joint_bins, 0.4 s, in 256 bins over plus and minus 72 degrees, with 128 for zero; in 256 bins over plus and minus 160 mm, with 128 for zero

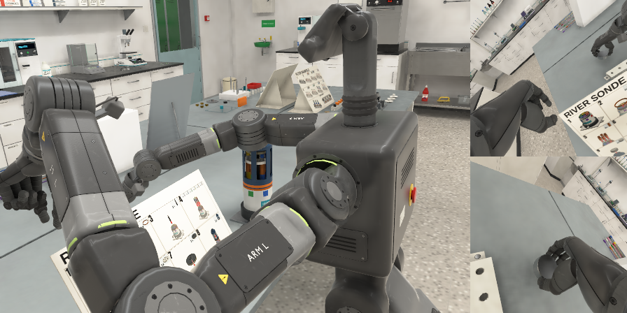R joints 92 -7 -108 44 94 -40 13, 633 124 57, 0 0 -100, 76 65 0, 48, tips 15 16 124, 21 80 125, 3 78 125, -12 73 122, -27 75 109. L joints 142 89 -100 112 90 -90 23, 383 441 332, 0 0 -100, -100 0 0, 9, tips 15 -30 124, 15 -65 125, 6 -43 74, -10 -40 66, -22 -39 60. Torso joints 261. Base. Camera -161 747 626, 50 -80 -34, -85 -52 -3

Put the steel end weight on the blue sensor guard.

131 128 151 129 114 110 129 87 127 128 128 128 128 128 128 128 128 128 128 128 128 128 128 128 128 128 128 128 128 128 25 128 128 128 128 128 128 128 128 128 128 128 128 128 128 128 128 128 128 128
